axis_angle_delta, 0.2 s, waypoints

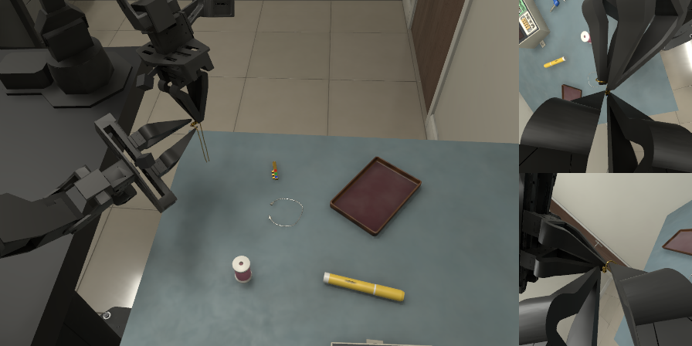R 398 120 211, 70 72 4, 61 -57 -55, 12. L 414 141 222, 27 -17 -95, -66 68 -31, 4. Camera 556 -312 633, -9 63 -77, 100 6 -7

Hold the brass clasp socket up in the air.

right position: 0.0 0.0 -0.1; rotation: 0.68 0.73 0.11 0.5; gripper: 1.2
left position: 0.0 0.0 -0.1; rotation: 0.08 0.55 0.83 0.9; gripper: 0.0
